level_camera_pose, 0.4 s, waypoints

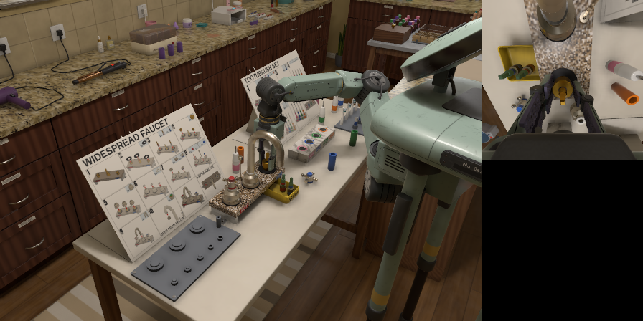R 89 722 1135, 0 100 0, -78 0 63, 34. Base. Camera 1664, 0 54 84, 100 0 0
R522680534500600500422500563034 B500500500

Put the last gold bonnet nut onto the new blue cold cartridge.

R522680534500600500425500566024
